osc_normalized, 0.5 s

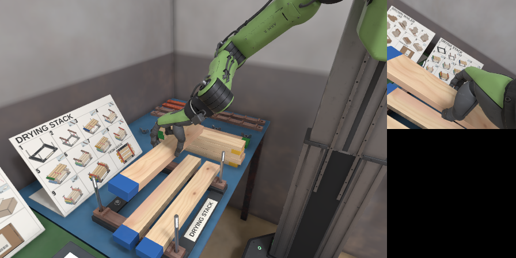R 321 -475 222, 9 -12 -99, 5 -99 13, 52, tips 15 12 124, 24 79 125, 6 79 125, -11 43 55. Base. Camera 776 -137 609, -76 -42 -50, -50 87 3

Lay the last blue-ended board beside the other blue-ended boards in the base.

[-0.001, -0.014, -0.242, 0.068, 0.084, 0.093, 0.23, 0.000, 0.000, 0.000, 0.000, 0.000, 0.000, 0.000, 0.000, 0.000, 0.000, 0.000, 0.000, -0.001, 0.000, -0.001]
